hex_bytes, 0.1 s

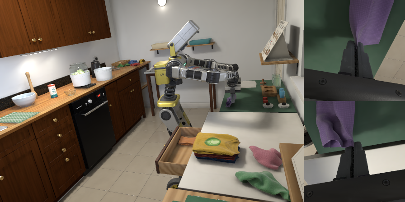R 540 629 1667, -2 100 0, 94 2 -35, 2. L 619 628 1880, -1 100 1, -94 -2 35, 3. Base. Camera 1501, -4 31 95, 99 14 0

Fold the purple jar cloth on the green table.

800800800800800800FFF800800800800800800FFF800800800
